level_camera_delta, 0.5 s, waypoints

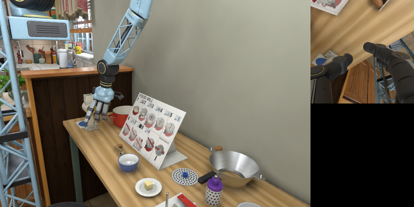R -283 413 1049, -19 97 12, -17 9 -98, 52, tips 0 -33 176, 30 11 178, 0 43 178, -30 126 155. Camera 592, 1 30 95, 100 -3 0

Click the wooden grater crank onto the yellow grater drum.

R561521411498433483501t500500500i500500500m500501500r500500500
